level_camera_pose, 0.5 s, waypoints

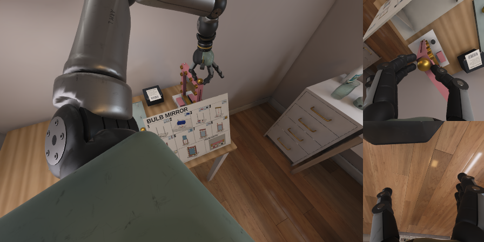R 261 1115 -313, 8 99 -9, 73 1 69, 126, tips 0 -79 143, 23 77 145, 0 78 144, -23 78 145. L 95 427 590, 0 100 0, -98 0 22, 31, tips 0 25 145, 23 -23 146, 0 -24 147, -23 -103 129. Base. Head 49 53. Camera 1486, 0 80 60, 100 0 0
R565779172508599491573501569126t500500500i500500500m500500500r500500500 L524607398500600500402500522031t500500500i500500500m500500500r500500500 B500500500 E500500

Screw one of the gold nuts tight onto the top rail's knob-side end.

Rt500499499 L522607397500600500438500422031t500499500r500501500 B501500500
